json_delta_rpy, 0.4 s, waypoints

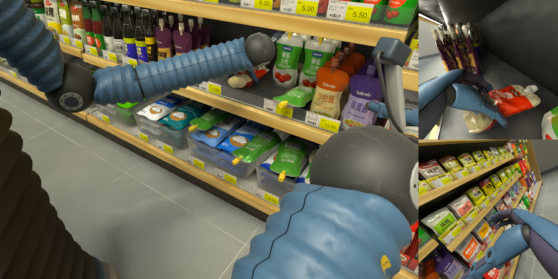R 797 -18 657, 45 86 -26, 89 -46 0, 116, tips 15 -27 139, 23 111 142, 6 111 142, -11 111 137. L 713 633 439, 35 48 -81, 70 -70 -12, 49, tips 15 2 144, 23 -61 142, 6 -64 142, -10 -68 138. Camera 468 -317 866, 10 81 -58, 99 -13 -2

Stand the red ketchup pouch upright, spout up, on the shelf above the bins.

{"right": {"position": {"x": 0.0, "y": 0.1, "z": 0.2}, "rotation": {"roll": 0.0, "pitch": -0.1, "yaw": 0.0}}, "left": {"position": {"x": 1.6, "y": 7.7, "z": 11.4}, "rotation": {"roll": 6.1, "pitch": -6.6, "yaw": 0.7}, "grip": 0.29, "thumb": {"thumb_x": 0.2, "thumb_y": -8.1, "thumb_z": 1.1}, "index": {"index_x": -0.9, "index_y": 7.2, "index_z": -2.3}, "middle": {"middle_x": -0.1, "middle_y": 3.1, "middle_z": -1.0}, "ring": {"ring_x": 0.0, "ring_y": 2.6, "ring_z": -0.7}}}
